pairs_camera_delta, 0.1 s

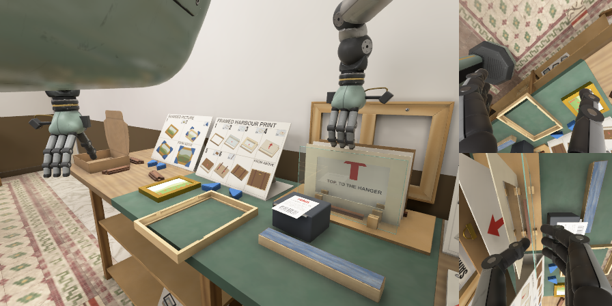R 317 -33 640, 2 97 24, -68 19 -71, 18, tips 0 -18 144, 23 17 146, 0 17 147, -23 18 146. L -428 30 656, 3 97 23, -2 -23 97, 126, tips 0 84 140, 23 -83 142, 0 -82 142, -23 -82 142. Base. Camera 368, -2 -97 -24

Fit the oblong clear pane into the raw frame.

R: position x=+1 y=+2 z=+1 rotation rx=+0.0 ry=+0.0 rz=-0.1 grip=+2 thumb thumb_x=+0 thumb_y=-2 thumb_z=+1 index index_x=+0 index_y=+0 index_z=+1 middle middle_x=+0 middle_y=+0 middle_z=+1 ring ring_x=+0 ring_y=+0 ring_z=+1 | L: position x=+0 y=+0 z=+0 rotation rx=+0.0 ry=-0.1 rz=+0.0 thumb thumb_x=+0 thumb_y=-1 thumb_z=+0 index index_x=+0 index_y=+0 index_z=+0 middle middle_x=+0 middle_y=+0 middle_z=+0 ring ring_x=+0 ring_y=+0 ring_z=+0 | base forward=+0 left=+0 turn_left=+0.0
